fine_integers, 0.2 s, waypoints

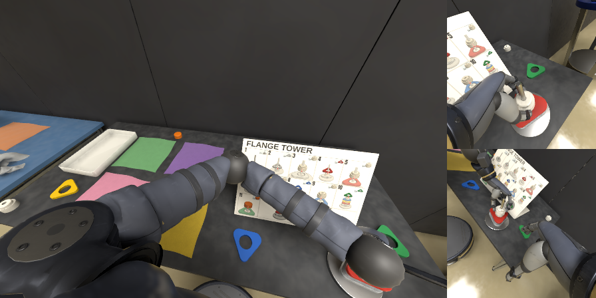R 350 -475 222, -12 12 -98, 71 70 -1, 96, tips 16 -12 123, 24 106 124, 7 106 125, -10 41 66, -22 39 59. L 398 -250 107, -4 -42 -91, -100 10 0, 43, tips 15 -15 125, 24 -73 125, 6 -72 125, -10 -43 56, -22 -42 51. Base. Head 30 42. Camera 123 41 585, 64 37 -67, 50 -87 0
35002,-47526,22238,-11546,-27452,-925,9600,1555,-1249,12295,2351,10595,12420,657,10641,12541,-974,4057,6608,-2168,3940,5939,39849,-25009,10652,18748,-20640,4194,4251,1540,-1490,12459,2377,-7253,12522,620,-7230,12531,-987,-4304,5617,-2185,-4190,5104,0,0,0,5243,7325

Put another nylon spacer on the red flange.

34999,-47525,22273,-11551,-27453,-924,9600,1580,-1270,12322,2347,10610,12446,666,10686,12472,-977,4043,6587,-2151,3941,5943,39801,-24951,10041,18755,-20630,4201,2807,1662,-3381,12165,2268,-6326,12322,607,-6412,12300,-1003,-4288,5595,-2150,-4190,5101,-1,0,1,5237,7324
